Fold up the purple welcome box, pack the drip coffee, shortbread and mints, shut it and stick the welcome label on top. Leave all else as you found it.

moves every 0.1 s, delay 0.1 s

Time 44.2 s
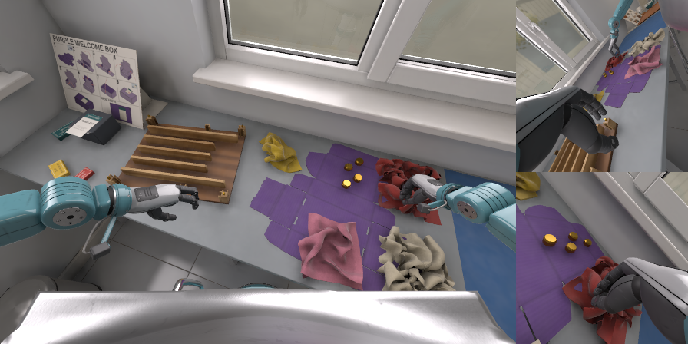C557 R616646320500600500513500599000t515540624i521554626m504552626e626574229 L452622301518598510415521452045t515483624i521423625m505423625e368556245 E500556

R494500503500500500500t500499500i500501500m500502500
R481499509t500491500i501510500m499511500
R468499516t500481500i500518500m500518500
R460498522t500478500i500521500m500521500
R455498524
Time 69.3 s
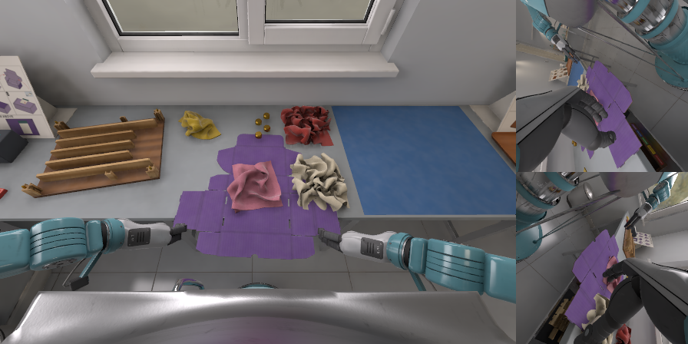C557 R557635286513586550401508512096t515480619i521606624m504606625e633557233 L440634291493586551400491501024t516471623i521433624m504430624e366553239 E500556

R498518480517480480500t500508504i500490500m500488500 L500520479519519518500t499506501i500497501m500500501
R497518479517481480500t500510504i500490500m500488500 L501518478519519518500
R497518478517480480500t500511503i500488500m500488500 L502518478519520518500t499508502
R496518478517480480500t500510502i500487500m500488500 L502518478519521518500
R496518479517480480500t500508501i500488500m500488500 L503517480519521518500
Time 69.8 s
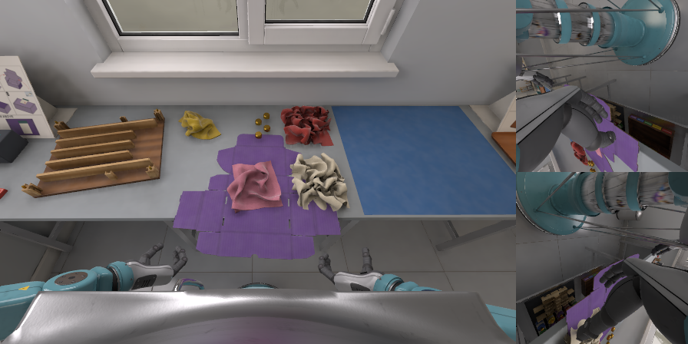C557 R555644275515555582414549483076t515495624i521585625m504585625e628569224 L440645279494557582418451528029t515475624i521431625m504431625e369562233 E500556

R495518482516479480500t500510500i500488500m500488500 L503517483518520518500
R495518486516479479500t500511500i500488500m500488500 L504517486518520518500
R496517490516479480500t500510500i500495500m500495500 L504517490518521519500
R496516494516480480500t500511500i500495500m500495500 L504516493518520519500
R496516496516480480500t500511500 L504515495518520518500
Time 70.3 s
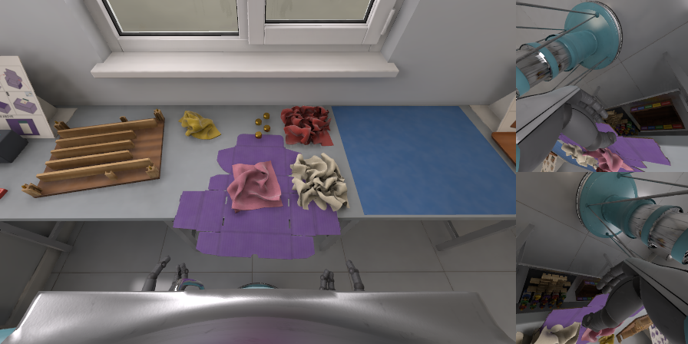C557 R552652268495525597448582476047t515509625i521571625m504572625e622578218 L443652273514527595452417530030t515476624i521431625m504431625e373572227 E500556

R495515496516479480500t500511500 L504515496518520518500
R495514497516479480500t500511500 L504515497518520518500
R494513498516480480500t500507499i500495499m500497499 L506514497518520517500
R490513499516480481500t500502500i501500500m500500501 L510513497518520517500
R486512501515481482500t500504499i500499500m500499500 L514512500517518516500
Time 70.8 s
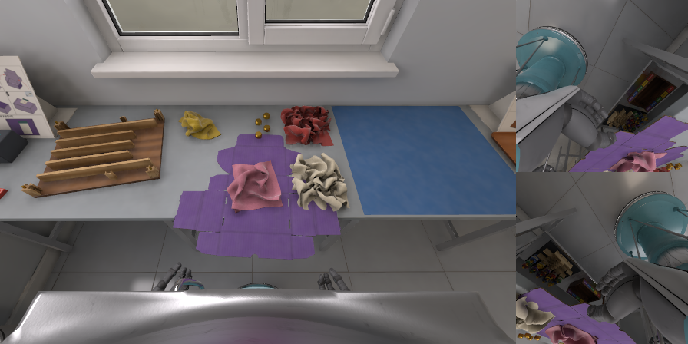C557 R547659267463504593490599492030t515523624i521567625m504568625e617585217 L448659271545504589491401509030t515476624i521431625m504431625e379581225 E500556

R483508511510488489500t500502500i500503500m500501500 L518507510510511510500
R482503521i500502500 L520503520503504504500e510513511
R484501527m500501500 L518501526
R487500528 L515500527
R489500526 L513500525
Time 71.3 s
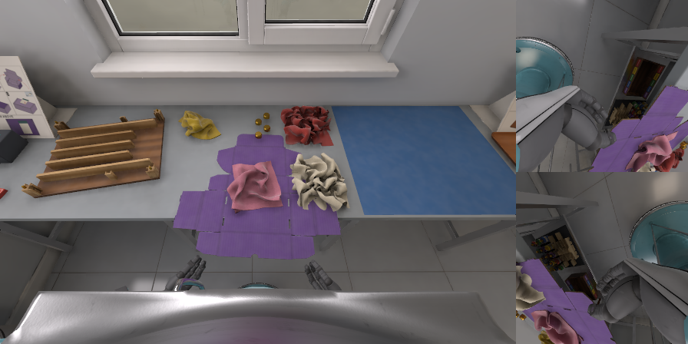C557 R538661277453500588500600500030t515525624i521569625m504569625e611591221 L457661280553500585500400500030t515476624i521431625m504431625e384587229 E500556

R492500521 L510500520
R495500512 L506500512
hold
hold
hold
Rt500504500i500496500m500495500 Lt500494500i500504500m500505500
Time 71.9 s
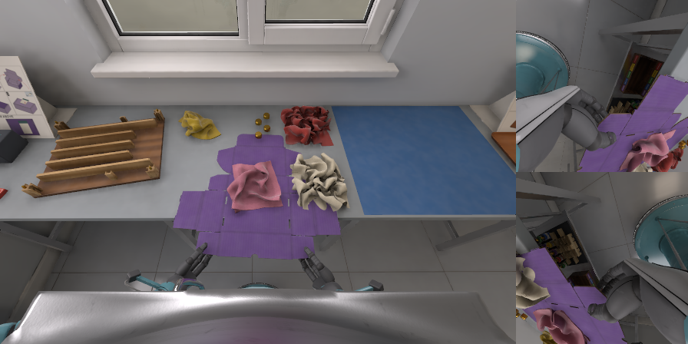C557 R536661283453500588500600500030t515525624i521569625m504569625e609593223 L460661286553500585500400500030t515476624i521431625m504431625e386589232 E500556

hold
Rt500504500i500496500m500495500 Li500504500m500505500
Rt500504500i500496500m500495500 Lt500496500i500504500m500505500
Rt500504500i500496500m500495500 Lt500496500i500504500m500505500
Ri500496500m500495500 Lt500496500i500504500m500505500
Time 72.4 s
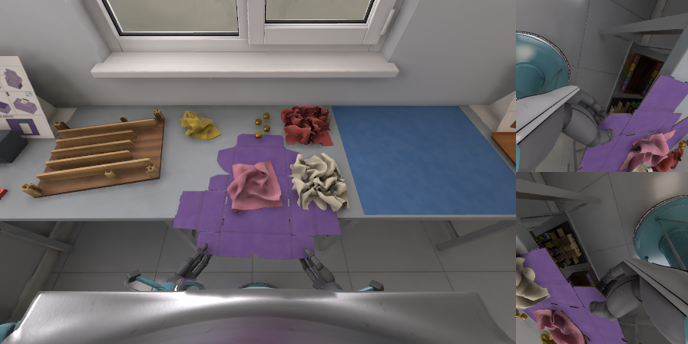C557 R536661283453500588500600500017t515531624i521563625m504561625e609593223 L460661286553500585500400500015t515468624i521437625m504438625e386589232 E500556

Rt500504500i500496500m500495500 Lt500496500i500504500m500505500
Rt500504500i500496500m500495500 Lt500496500i500504500m500505500
Ri500496500m500495500 Lt500496500i500504500m500505500
Rt499504500i500495500m500495500 Lt500495500i500505500m500505500
Rt499504500i500495500m500495500 Lt500495500i500505500m500505500
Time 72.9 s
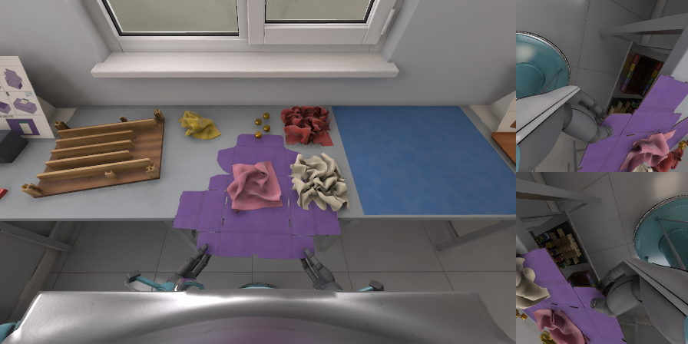C557 R536661283453500588500600500006t516535624i521558625m504555626e609593223 L460661286553500585500400500004t515463624i521443625m504445626e386589232 E500556

Rt500504500i500495500 Lt500497500i500505500m500502500
Rt500501500i500495500m500499499 Lt500499499i500503500
Rt500503499i500499499m500498498 Lt500494498i500502499m500503498
Rt501508497i500497498m500496498 Lt501489496i500504497m500504497
Rt501512496i499495497m500495498 Lt501486495i500506497m500505497
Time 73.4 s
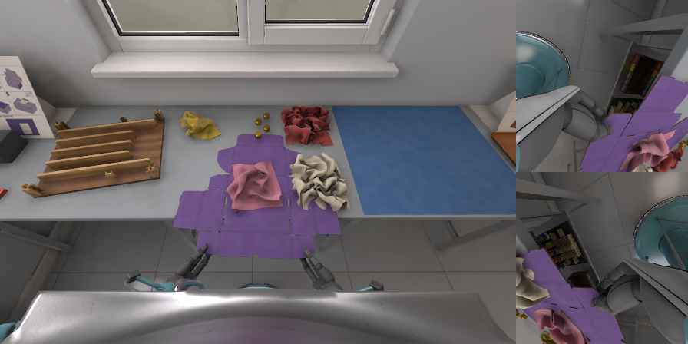C557 R536661283453500588500600500000t515538624i521553625m504553625e609593223 L460661286553500585500400500000t515461624i521447625m504447625e386589232 E500556

R501500496 L500500494t501488496
R502500488500499500500i499494498m501494498e503497499 L501500484500499500500i499506498
R502500481500498500500 L502500476500498500500m501505498
R503500480500498500500 L503500474
R503500480500498500500m500495497 L503500475500498500500
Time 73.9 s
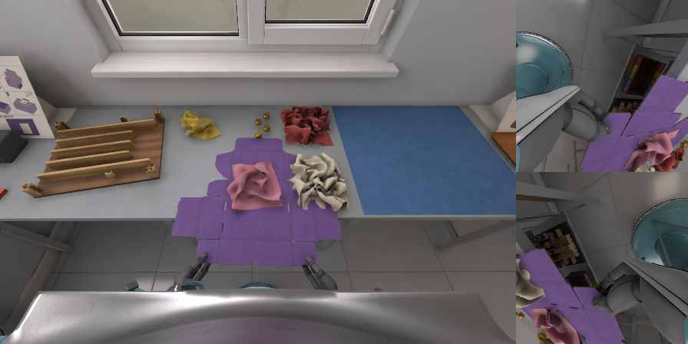C557 R537661276451500587500600500000t515539624i520552625m504552626e611592222 L461661278552500585501400500000t515460624i521447625m504447625e386590228 E500556

R502500480 L502500475500498499500
R502500484500499500500 L502500480
L501500490500499500500
R500500499
hold
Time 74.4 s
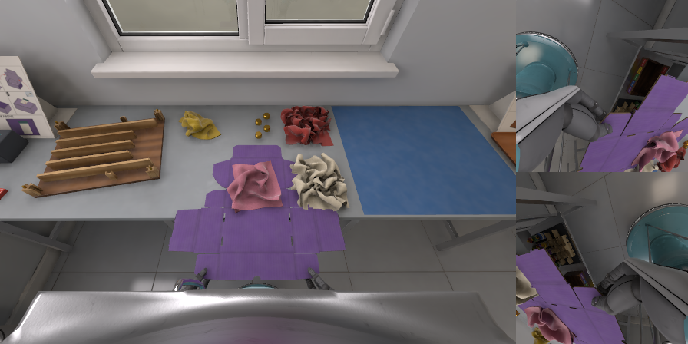C557 R537661270450500587500600500000t515539624i520552625m504552625e612590219 L462661270550500587500400500000t515460624i521447625m504447625e387590224 E500556

hold
Ri500495498
Rt500505498i500498499m500498499 Lt500495498i500503499m500502499
R500500500t500499500i500501500m500501500 Lt500501500i500499500m500499500
L500501500
Rt500498500i500502500m500502500 Lt500501500i500498500m500498500
Rt500498500i500502500m500502500 L500500500t500502500i500498500m500498500
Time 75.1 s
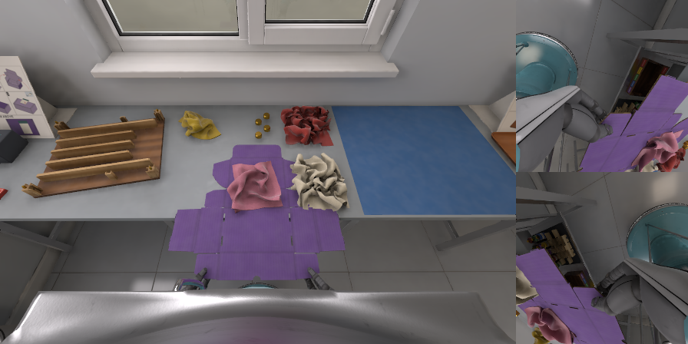C557 R537661270450500587500600500002t515537624i521554625m504554626e612590219 L462661270550500587500400500002t515462624i521445625m504446626e387590224 E500556

Rt500497500i500503500m500503500 Lt500503500i500496500m500497500
Rt500491500i500509500m500511499 Lt500509500i500491500m500490500
Rt500490500i500511500m500512499 Lt500510500i500490500m500488500
Rt500493500m500510500 Li500492500
hold
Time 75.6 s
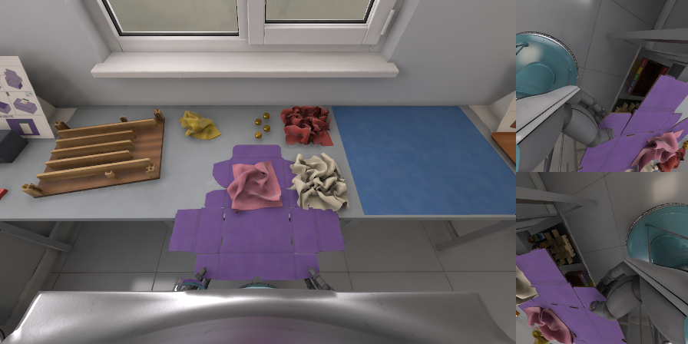C557 R537661270450500587500600500021t515528624i521564625m504565625e612590219 L462661270550500587500400500020t515471624i521436625m504435626e387590224 E500556

Ri500502500
hold
R507500504500498500500 L494500503500502500500
R517500510500495500500 L485500509500505500500
R524500517500493500500 L477500517500507500500
R527500522500492500500 L473500522500507500500
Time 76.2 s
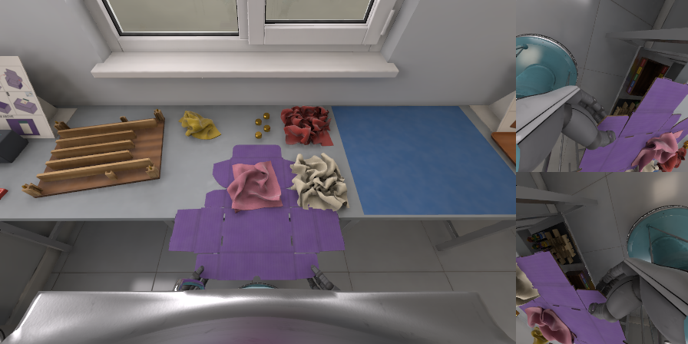C557 R541661272447500585500600500026t515526624i521567625m504567625e614588221 L459661271553500585500400500025t515473624i521433625m504432626e385588225 E500556

R525500525500493500500 L474500525500506500500
R521500526500495500500 L479500526500505500500
R516500526 L484500526
R513500526500499500500 L487500526500502500500
R508500519 L492500519
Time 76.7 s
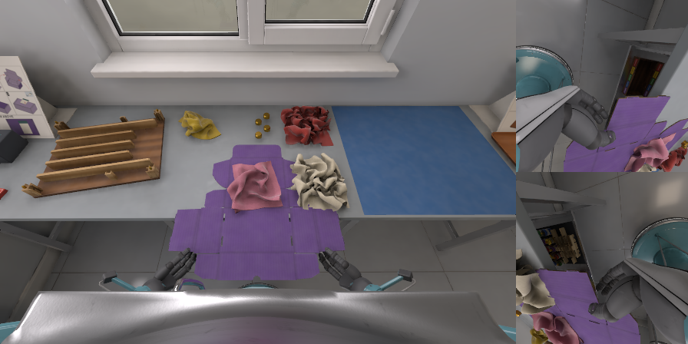C557 R553661286439500579500600500026t515526624i521567625m504567625e621581229 L447661285561500579500400500025t515473624i521433625m504432626e378580233 E500556

R503500509 L496500509
hold
R500500500
hold
Ri500501500m500499500 Lt500499500i500499500m500501499
Rt500505500i500497500m500495500 Lt500495500i500504500m500506499
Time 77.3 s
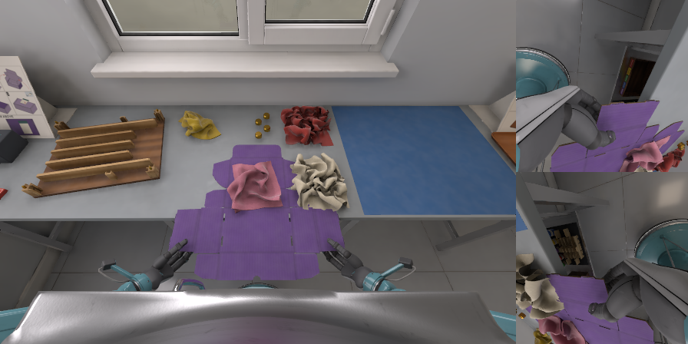C557 R554661290438500579500600500026t515526624i521567625m504567625e621581230 L445661289561500579500400500025t515473624i521433625m504432626e378580234 E500556

Lm500505500
Rm500495500 Lt500495500m500504500
Rt500504500i500497500m500495500 Lt500496500i500504500m500504500
Rt500503500i500497500m500495500 Lt500496500i500504500m500505500
Rt500504500i500497500m500495500 Lt500496500i500504500
